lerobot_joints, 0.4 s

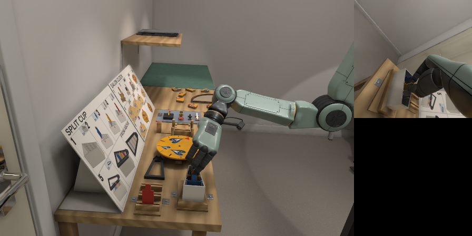R joints -5 7 93 47 -79 -97, 557 201 102, 35 18 -92, -10 98 16, 0, tips 19 47 148, 22 64 150, 8 54 76, -13 52 67. Torso joints 747. Camera 469 862 567, 21 -89 -40, -97 -25 5
{"j1.pos": -5.2, "j2.pos": 6.7, "j3.pos": 92.6, "j4.pos": 46.5, "j5.pos": -79.4, "j6.pos": -96.7, "grip.pos": 0, "thumb_x.pos": 19.1, "thumb_y.pos": 46.9, "thumb_z.pos": 148.2, "index_x.pos": 22.2, "index_y.pos": 63.9, "index_z.pos": 149.9, "middle_x.pos": 8.3, "middle_y.pos": 54.1, "middle_z.pos": 75.6, "ring_x.pos": -13.3, "ring_y.pos": 52.0, "ring_z.pos": 67.5, "t1.pos": 747.3}

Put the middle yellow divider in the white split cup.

{"j1.pos": -4.9, "j2.pos": 6.8, "j3.pos": 92.8, "j4.pos": 46.6, "j5.pos": -79.9, "j6.pos": -96.7, "grip.pos": 0, "thumb_x.pos": 19.2, "thumb_y.pos": 46.0, "thumb_z.pos": 148.2, "index_x.pos": 22.1, "index_y.pos": 65.4, "index_z.pos": 150.1, "middle_x.pos": 8.2, "middle_y.pos": 53.4, "middle_z.pos": 76.1, "ring_x.pos": -13.3, "ring_y.pos": 51.2, "ring_z.pos": 67.8, "t1.pos": 747.3}
